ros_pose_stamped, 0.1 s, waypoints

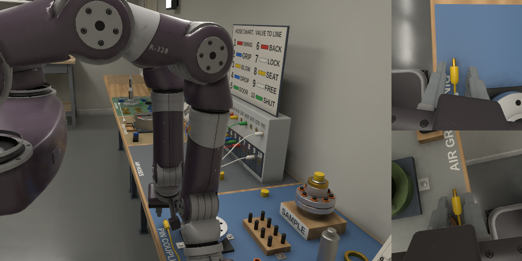R 376 -261 54, -2 -57 -82, -100 2 1, 23. L 386 132 59, 12 56 -82, 98 -21 0, 30. Base. Camera 202 -621 550, 31 90 -31, 95 -31 4
right_pose: {position: {x: 0.3756, y: -0.2613, z: 0.0537}, orientation: {x: 0.667, y: -0.682, z: 0.208, w: 0.216}}
right_gripper: {position: 0.0226}
left_pose: {position: {x: 0.3857, y: 0.1323, z: 0.0585}, orientation: {x: -0.742, y: -0.598, z: -0.235, w: 0.190}}
left_gripper: {position: 0.0296}
base: {forward: 0.0000, left: 0.0000, turn_left: 0.000}

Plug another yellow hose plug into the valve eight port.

right_pose: {position: {x: 0.3795, y: -0.2679, z: 0.0344}, orientation: {x: 0.671, y: -0.678, z: 0.208, w: 0.218}}
left_pose: {position: {x: 0.3861, y: 0.1319, z: 0.0589}, orientation: {x: -0.742, y: -0.598, z: -0.236, w: 0.190}}
base: {forward: -0.0003, left: -0.0007, turn_left: 0.000}
